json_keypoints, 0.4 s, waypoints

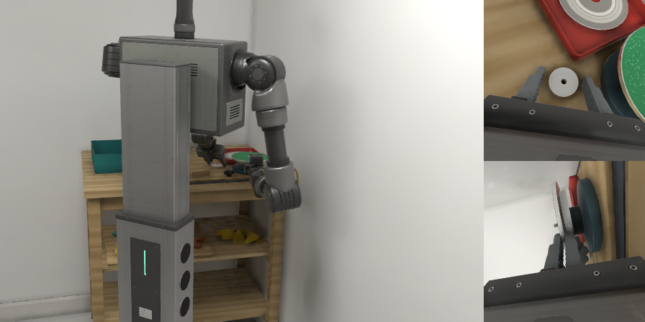R 521 -54 68, 87 50 -1, -1 0 -100, 6. L 556 125 30, 70 4 -71, 5 -100 0, 61. Base. Camera -1404 -827 651, 89 38 -27, 40 -91 4
{"right": {"points": [416.6, -114.0, 68.6, 520.8, -54.3, 80.6, 520.7, -54.5, 54.9]}, "left": {"points": [471.9, 120.4, 114.7, 558.4, 84.0, 29.4, 554.4, 165.4, 29.7]}, "base": [0.0, 0.0, 0.000]}

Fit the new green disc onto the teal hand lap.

{"right": {"points": [416.5, -114.5, 65.4, 520.5, -54.7, 75.6, 520.6, -54.7, 55.6]}, "left": {"points": [471.2, 120.4, 110.3, 557.7, 83.7, 25.3, 553.9, 165.1, 25.4]}, "base": [-0.1, 0.0, 0.000]}
